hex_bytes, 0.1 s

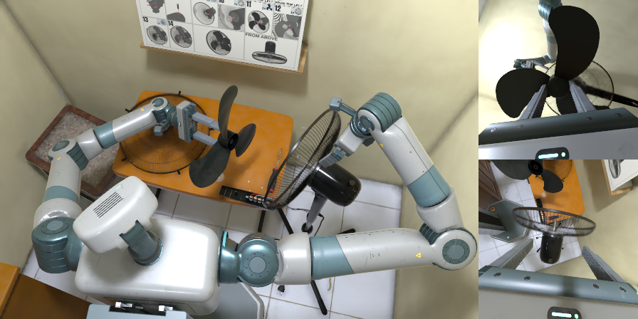R 239 1053 555, -14 96 23, 61 -10 78, 128. L -92 1208 666, 82 -21 -53, -4 91 -42, 58. Base. Camera 2259, -3 90 44, 100 3 0

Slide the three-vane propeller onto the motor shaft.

7317E28D78307EF80500077384893976D80C81FA0B800800800
